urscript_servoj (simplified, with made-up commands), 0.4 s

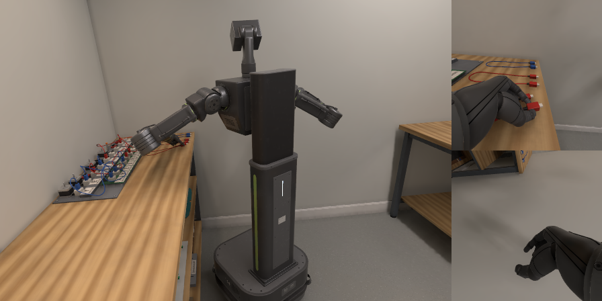R joints -49 38 61 133 68 -48 -58, 344 -496 138, 51 -52 -68, 78 61 12, 17, tips 13 19 104, 13 60 105, 5 36 62, -8 34 55, -18 33 50. L joints 11 66 -32 116 83 -32 30, 443 189 31, -11 -68 -72, -99 15 0, 4, tips 13 -28 103, 13 -52 105, 5 -37 55, -8 -35 49, -18 -34 45. Torso joints 686. Base. Camera -917 776 526, 78 -51 -36, -56 -83 -6
right: servoj([-0.8492, 0.6563, 1.0653, 2.3223, 1.1873, -0.8456, -1.0100])
right: rq_move(203)
right: set_thumb([0.013, 0.019, 0.104])
right: set_index([0.013, 0.060, 0.105])
right: set_middle([0.005, 0.036, 0.062])
right: set_ring([-0.008, 0.034, 0.055])
right: set_little([-0.018, 0.033, 0.050])
left: servoj([0.1956, 1.1571, -0.5596, 2.0264, 1.4536, -0.5614, 0.5166])
left: rq_move(243)
left: set_thumb([0.013, -0.028, 0.103])
left: set_index([0.013, -0.052, 0.105])
left: set_middle([0.005, -0.037, 0.055])
left: set_ring([-0.008, -0.035, 0.049])
left: set_little([-0.018, -0.034, 0.045])
set_torso([0.686])
set_base([0.000, 0.000, 0.0000])

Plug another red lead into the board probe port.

right: rq_move(204)
right: set_little([-0.017, 0.033, 0.049])
left: servoj([0.2177, 1.1916, -0.5349, 2.0717, 1.4595, -0.5901, 0.5718])
left: rq_move(252)
left: set_thumb([0.014, -0.031, 0.104])
left: set_index([0.013, -0.050, 0.104])
left: set_middle([0.005, -0.037, 0.056])
left: set_ring([-0.008, -0.035, 0.050])
left: set_little([-0.017, -0.034, 0.045])
set_base([0.000, 0.000, -0.0001])
